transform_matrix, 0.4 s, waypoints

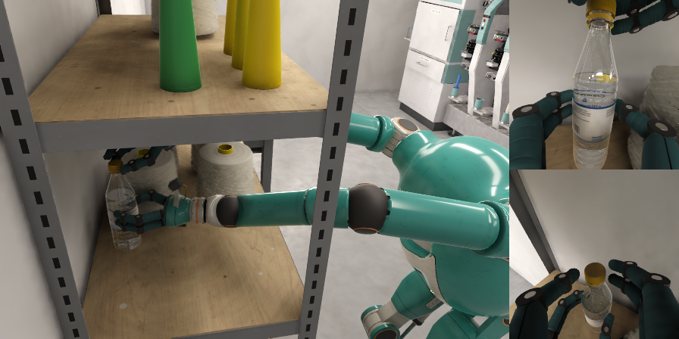R 863 -38 213, 79 50 -35, 53 -85 0, 40, tips 0 -29 145, 12 28 146, -12 28 147. L 863 -34 99, 98 -21 0, -21 -98 2, 51, tips 0 34 145, 12 -34 146, -12 -35 146. Camera 745 740 615, -19 -85 -48, -98 20 3
right matrix: 0.300 0.532 0.792 0.863 0.186 -0.847 0.498 -0.038 0.936 -0.002 -0.353 0.213; gripper: 0.040; thumb: 0.000 -0.029 0.145; index: 0.012 0.028 0.146; middle: -0.012 0.028 0.147
left matrix: 0.007 -0.208 0.978 0.863 0.018 -0.978 -0.208 -0.034 1.000 0.019 -0.004 0.099; gripper: 0.051; thumb: 0.000 0.034 0.145; index: 0.012 -0.034 0.146; middle: -0.012 -0.035 0.146

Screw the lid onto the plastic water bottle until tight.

right matrix: 0.300 0.522 0.799 0.864 0.189 -0.853 0.486 -0.038 0.935 0.006 -0.355 0.212; gripper: 0.018; thumb: 0.000 -0.017 0.145; index: 0.012 0.016 0.146; middle: -0.012 0.016 0.147
left matrix: 0.010 -0.208 0.978 0.863 0.019 -0.978 -0.208 -0.034 1.000 0.020 -0.006 0.097; gripper: 0.037; thumb: 0.000 0.017 0.141; index: 0.012 -0.021 0.144; middle: -0.012 -0.021 0.144
